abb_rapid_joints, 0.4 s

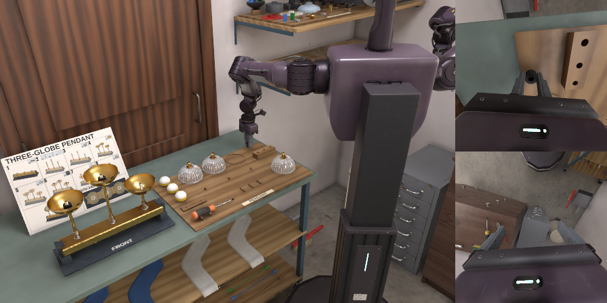R joints -23 129 23 109 -76 32 156, 425 -368 364, -7 -3 -100, 48 88 -6, 110. L joints 82 45 -124 60 -51 13 -127, 534 415 41, 1 0 -100, -86 -52 -1, 24. Torso joints 854. Base. Camera -1120 360 933, 87 9 -49, 7 -100 -4
T_ROB_R: MoveAbsJ [-23.3,129.0,22.7,109.1,-76.0,32.0,156.3], vmax, fine, tool0;
T_ROB_R: g_MoveTo 110.0;
T_ROB_L: MoveAbsJ [82.0,45.0,-124.3,60.2,-51.1,13.2,-127.2], vmax, fine, tool0;
T_ROB_L: g_MoveTo 23.5;
Set_torso [853.9];
Set_base [0.0,0.0,0.0];

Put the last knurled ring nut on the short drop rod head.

T_ROB_R: MoveAbsJ [-23.4,129.0,22.8,109.1,-76.0,32.0,156.3], vmax, fine, tool0;
T_ROB_L: MoveAbsJ [87.7,51.6,-116.5,67.9,-62.7,8.6,-102.5], vmax, fine, tool0;
T_ROB_L: g_MoveTo 0.3;
Set_base [-0.1,0.0,0.0];
